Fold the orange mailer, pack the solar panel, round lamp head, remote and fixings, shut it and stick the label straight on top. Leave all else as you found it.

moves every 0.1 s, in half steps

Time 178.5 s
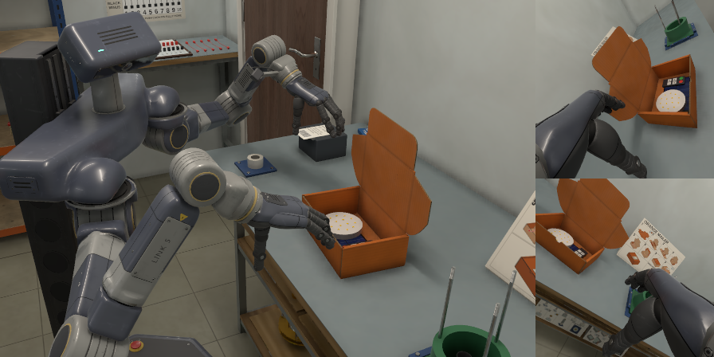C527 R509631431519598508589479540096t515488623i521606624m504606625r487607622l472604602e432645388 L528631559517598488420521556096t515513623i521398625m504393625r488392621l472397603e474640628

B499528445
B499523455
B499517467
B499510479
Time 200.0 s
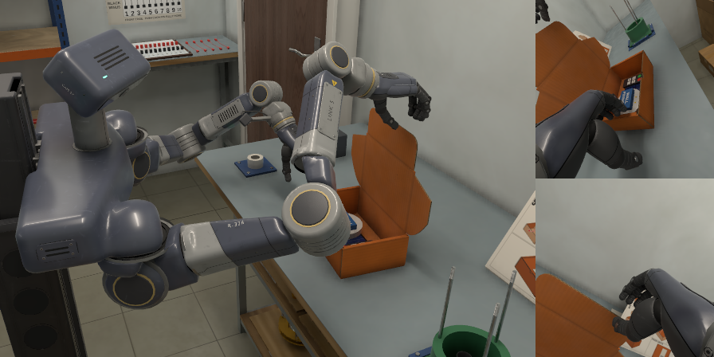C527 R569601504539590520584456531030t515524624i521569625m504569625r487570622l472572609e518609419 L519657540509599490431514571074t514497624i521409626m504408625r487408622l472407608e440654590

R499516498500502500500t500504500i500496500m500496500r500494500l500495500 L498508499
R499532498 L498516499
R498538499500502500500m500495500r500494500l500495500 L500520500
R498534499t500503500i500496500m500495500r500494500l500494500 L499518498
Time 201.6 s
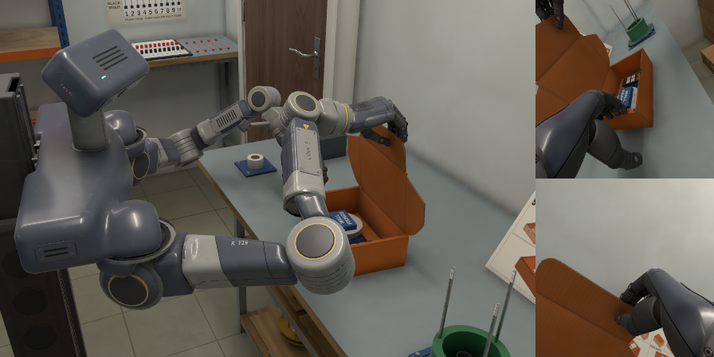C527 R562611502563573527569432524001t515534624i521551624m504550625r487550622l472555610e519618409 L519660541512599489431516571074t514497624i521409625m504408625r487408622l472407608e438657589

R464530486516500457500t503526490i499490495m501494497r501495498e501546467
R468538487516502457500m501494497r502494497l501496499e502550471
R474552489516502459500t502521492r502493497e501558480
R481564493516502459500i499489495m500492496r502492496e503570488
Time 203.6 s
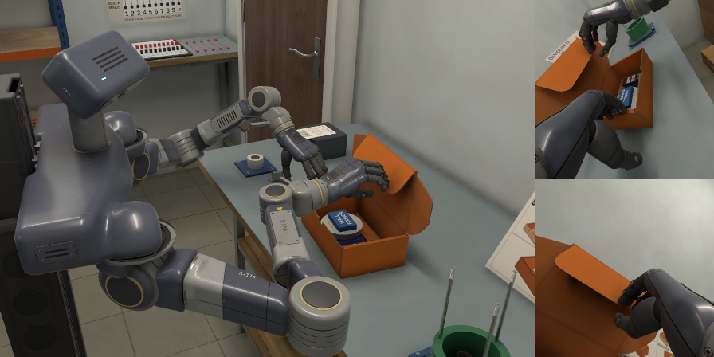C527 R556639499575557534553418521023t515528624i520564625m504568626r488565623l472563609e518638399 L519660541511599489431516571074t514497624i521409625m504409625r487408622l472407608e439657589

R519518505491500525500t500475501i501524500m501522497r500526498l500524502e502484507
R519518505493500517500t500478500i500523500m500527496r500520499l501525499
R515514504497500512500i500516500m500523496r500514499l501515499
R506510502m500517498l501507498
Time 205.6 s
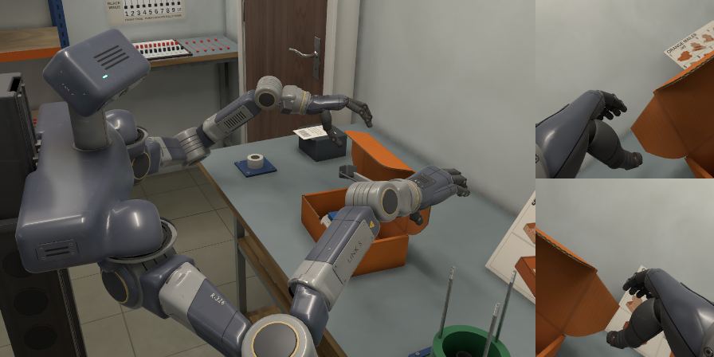C527 R582632473542579545567440543074t515502624i521591625m504591625r487592621l472593608e504633373 L555632560560579488420560495074t514497624i521409625m504408625r487408622l472407608e443655588

R572508524e537506545 L572508526501498496500
R542506514502502499500e523504529 L543506516
R511500505e508502510
L496496499
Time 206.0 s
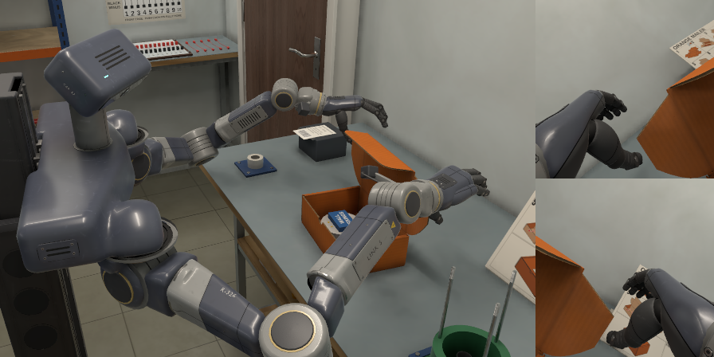C527 R591634475543578546567439542074t515502624i521591625m504591625r487592621l472593608e509634379 L563633562561578489421561495074t514497624i521409625m504408625r487408622l472407608e449654585

hold
hold
hold
hold
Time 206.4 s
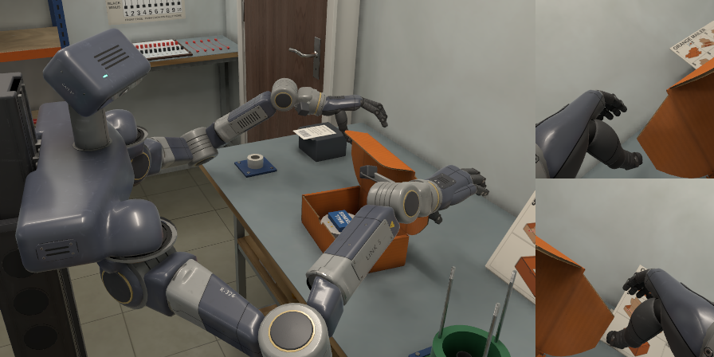C527 R591634475543578546567438542074t515502624i521591625m504591625r487592621l472593608e509634379 L563633562562578489421561495074t514497624i521409625m504408625r487408622l472407608e449654585

R496498501 L498500499
hold
hold
hold
R490500508 L496498484
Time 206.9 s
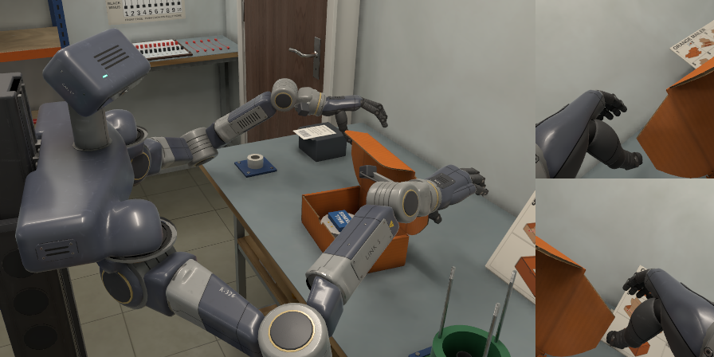C527 R590634476543578546567438541074t515502624i521591625m504591625r487592621l472593608e509634379 L563634562562578489421561495074t514497624i521409625m504408625r487408622l472407608e449654585

R480500513 L491500471
R469500506 L479502469
R461500498 L467502476e486508506
R457500497e488500484 L465502478t503501500e483506508
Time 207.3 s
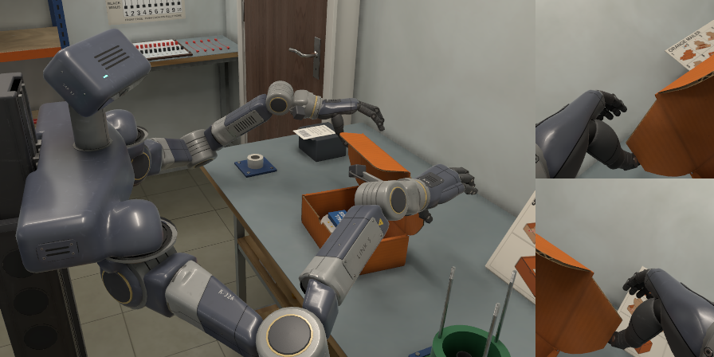C527 R585634477543578545567438541074t512502624i521591625m504591625r487592621l472593608e507635377 L559634557562578489421562495073t512497624i521409625m504408625r487408622l472407608e447656586

R456502502e491498487 L466502472
R458500509t505500501 L470500467t506500500
R458498517502498501500 L476498460498504499500
R461492529503488503500t509501501 L486492453496514501500t508499501
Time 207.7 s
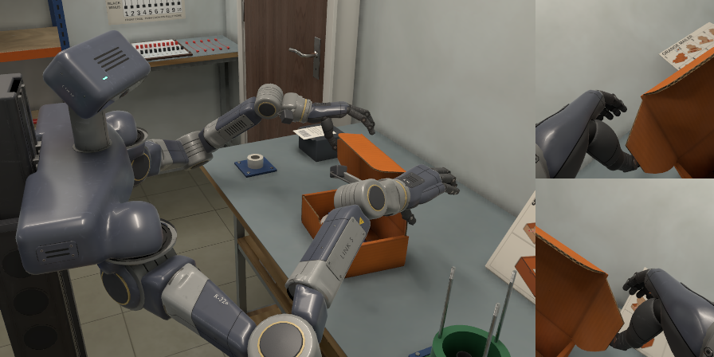C527 R577634477544578545567438542076t510501624i521591625m504591625r487592621l472593608e505635375 L553634552562578489421562496075t511499624i521409625m504408625r487408622l472407608e445658586

R465488538503476505500t509502501 L493488448493524502500t508498501
R475490545502466509500t508503501 L506490450492534506500t507498501
R485494546499460512500 L513494454493540511500
R490498545496458515500 L518498457494542515500t504497501
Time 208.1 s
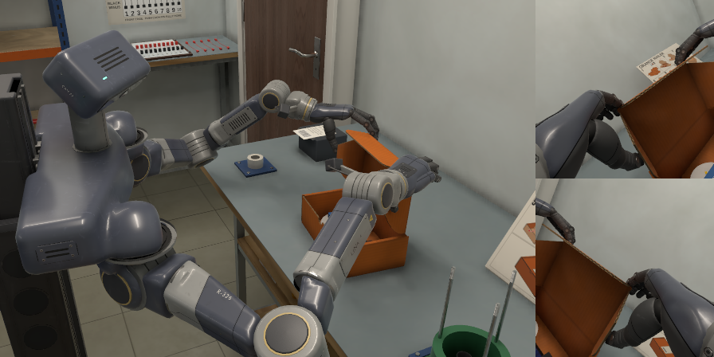C527 R570633487526580554558442557076t517501625i521591625m504591625r487592621l472593608e508634378 L553633540552580471419558513076t516500624i521409625m504408625r487408622l472407608e450655585

R491500539495460517500t501501500i500499500 L516502463495540517500
R493500525497476512500t499506500i500496500m500498500r500494500l500495501 L508500477497524510500e528480487
Rt498512501i500494501m500497500 Lt499495500i500502500m500501500r500506500l500505502
Rt499513501l500496501 L496498499498500499500t497491500i500505500m500502500
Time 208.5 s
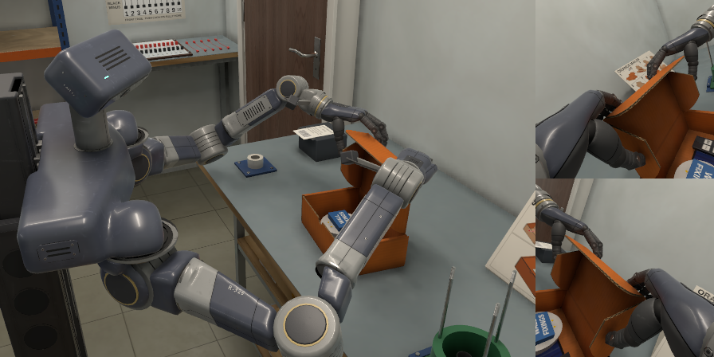C527 R569633493508583555551449569072t516502625i520589625m504590625r487587621l473589609e513636386 L555633534539583461419551527076t518500625i521409625m504409625r487409622l472408608e455651582

R496500499501500498500t501511500i500495500m500497500r500497500l500498500 Lt498489500i500505500m500503500
Rt502504500i500497500 Lt499494500i500502500m500501500
R500500500t502501500r500497500l500498500 Lt501493500i500504500m500503500r500503500l500504500
Rt502500500m500499500r500497500l500497500 Lt501495500m500503500r500504500l500504500
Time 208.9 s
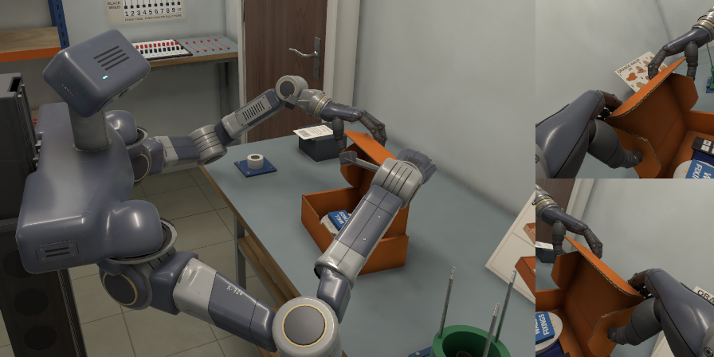C527 R568633493509583555551448569065t516507625i520587626m504587625r487584621l473586609e513637386 L555633535539583460419551527068t515495624i521413625m504411625r487415622l472413610e455651582

Rt501499500 L499498498t501497500i500502500
Ri500499500 Lt501499500e491484510
Li500499500e482464520
Lt500499500m500499500e480458521
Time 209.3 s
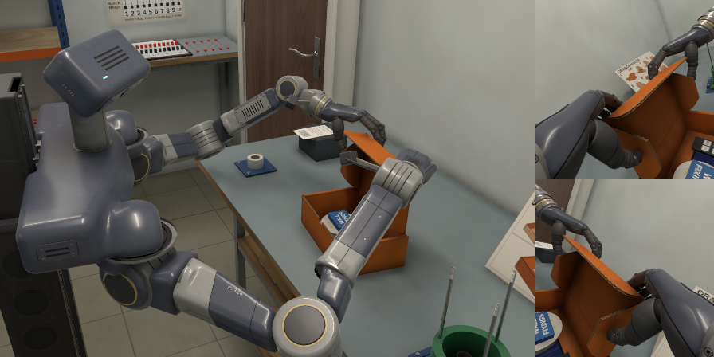C527 R569633493509583555551449569066t516505625i520586626m504586625r487582621l473584609e513636386 L555633534539583460419551527066t515495624i521414625m504414625r487418622l472416609e453647584

Rt499500500i501500500 Le483456518
Lt500499500
Rt500499500
L498500499t501502500i500495500m500496500r500490500l500491498
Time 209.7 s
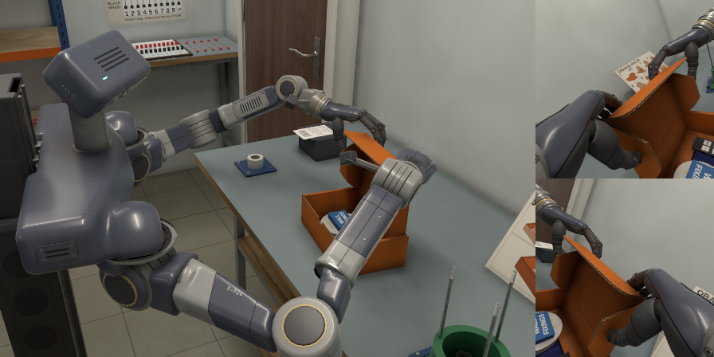C527 R568633493509583555551449569067t514504625i521586626m504586625r487582621l473584609e513637386 L555633534539583460419551527068t514496624i521414625m504413625r487418622l472416609e451642587

Ri500501500
hold
Lt502501501
Rt501499500i500504500m500505500r500510500l500507499 Ll500501500
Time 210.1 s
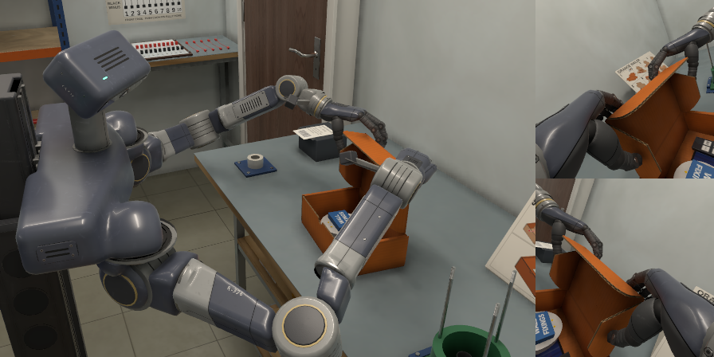C527 R568633493509583555551449569069t514503625i521587626m504586625r487582621l473584609e513637386 L555633534539583460419551527075t514499624i521409625m504409625r487408622l472407608e451642587

Lt502499501l500501500
Lt502498500l500499500
Rt501500500r500502500l500502500 Ll500499500
Lt502498500
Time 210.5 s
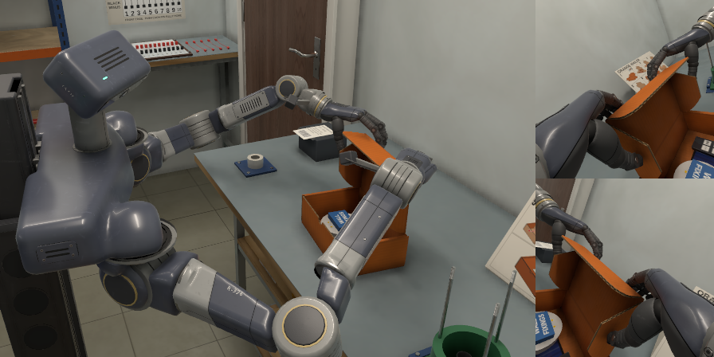C527 R569633493509583555551449569074t514502624i521591626m504591625r487592621l473591608e513637386 L555633535539583460419551527075t514499624i521409625m504409625r487408622l472406608e451642587

R486502498505490497500t502500500 L489502495497510495500t502497500
R467508493514474494500l500501500 L470506488494526486500e493548496
R453514489517464492500t502501500 L457514484492536483500
R451524489510460494500l500501500 L455524482494542490500t503498500
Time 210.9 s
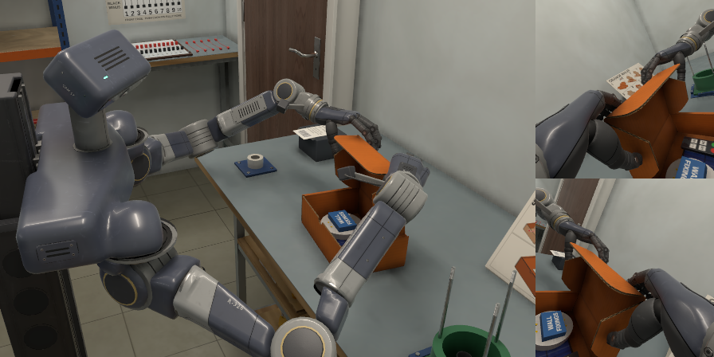C527 R563635492502578562536441572075t514501624i521591626m504591625r487592622l473593608e512647386 L550635532538578451428558538074t514498624i521409625m504409625r487408622l472407608e449651586

R452534493498460499500t503502500l500501500e498536514 L457534482500540500500
R456544494491466504500e505512514 L460544481506536508500
R460552493484476504500i500499500e502506507 L464550482511524513500
R469556493480490505500e497504497 L470556488512510516500
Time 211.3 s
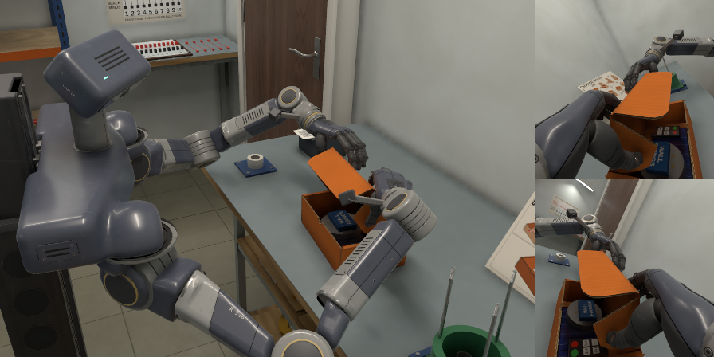C527 R553644490486581557518446582075t516502624i521593625m504591625r487592622l473593608e512653388 L541644528521581446438554557074t516498624i521408625m504409625r487408622l472407608e450656584

R478544496484498504500i500498500e496500493 L479544494511502511500t501499501
R488520497t501502500e499500498 L488520497
R496504499i500497500 L497504497501500502500i501502501
Ri500496500
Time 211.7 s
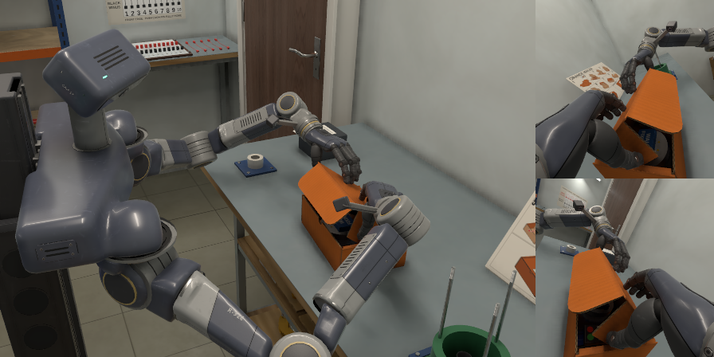C527 R550650489484584551518451586076t516502624i521593625m504591625r487592622l473593608e511653387 L538650528516585450436548560075t516498625i521407625m504409625r487408622l472407608e449656585

Lt501498500i500503501
Rt501503501
Rt501500501i501499500m500503500r500503500l500502499 L495484505500496500500t501500500i500499500m500497500r500498500l500498499
R497500503i501500501 L488458515502488499500t500501500i500499500
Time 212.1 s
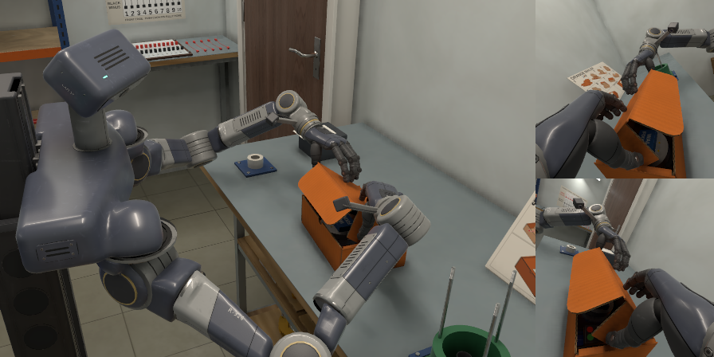C527 R550650489484584551518452586077t516501625i521593625m504593625r487593622l473594607e511653387 L537648528517585450435548559076t516499625i521408626m504407625r487407622l472406607e448656585

Rm500502500r500502500 L479440515503474497500e468466526
R497500503498500499500t500501500 L472438505505458495500t499501500i500499500l500499500
Ri500499500 L469446493506450493500t499501500
L468454481507446491500
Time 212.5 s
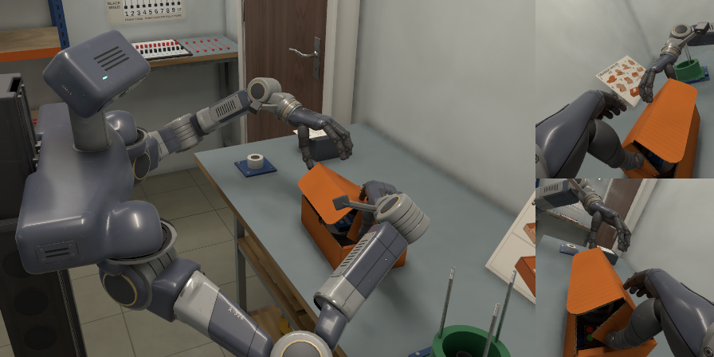C527 R550650490484585550518452586079t515499624i521593626m504594625r487594622l473595607e511653387 L532636529535586463421548537079t515500625i521407626m504406625r487406622l472404607e438647592

L469468462509446490500e466424518
Rt500502500e500498500 L472486443509450488500e506440502
L477498432509452488500e547446486
R499506496503504497500i499500500 L486502423509452488500
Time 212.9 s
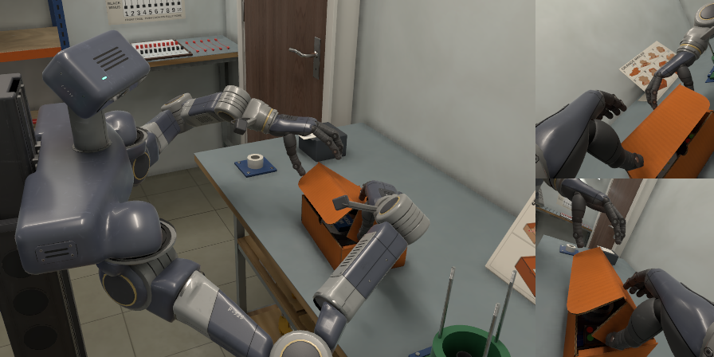C527 R550651490485585551518452586079t515499624i521594625m504594625r487594622l473595607e511652387 L528633517552584487416554510079t515500625i521407626m504406625r487406622l472405607e438632593

R500512494505508491500 L499502419510452486500
R500516492506508487500i500499500 L521502425508458486500
R502516492505508489500 L538506438507466489500
R501512496t499501501 L532516467505480495500e564478441
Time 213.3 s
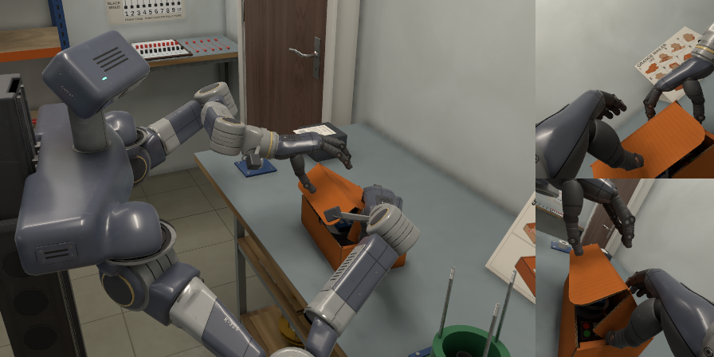C527 R551652488494583555520447582077t517503624i521596625m504594625r487594622l473595607e508657384 L533634503561579507422561490079t515500625i521407626m504406625r487406622l472405607e464619576

R499510502501502496500i500496501 L518526495e519500482
Rt497497500 L518532509e504518501
R499510504t496496499i500495501 L522534510e500520506
R499510502500498500500 L526532511
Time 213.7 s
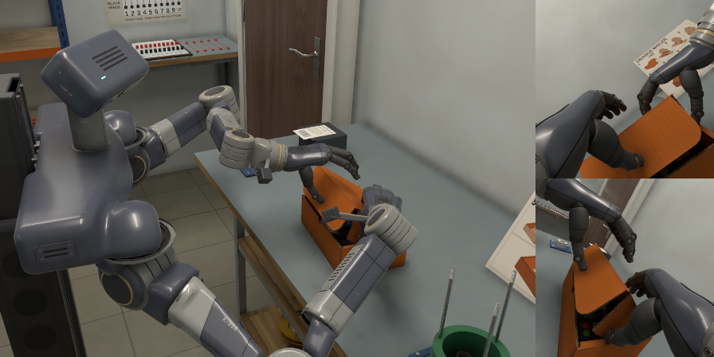C527 R551652488495583555520447582076t517503625i521594625m504594625r487594622l473595607e507657384 L537641504561579509422561489079t515500625i521407626m504406625r487406622l472405607e467620574

R499512502498496499500t496496499 L526530511
R498512508492488498500t496495499 L515530506
R495514511484480498500t495494499 L501530502
R492516512480476499500t495493499 L494528498
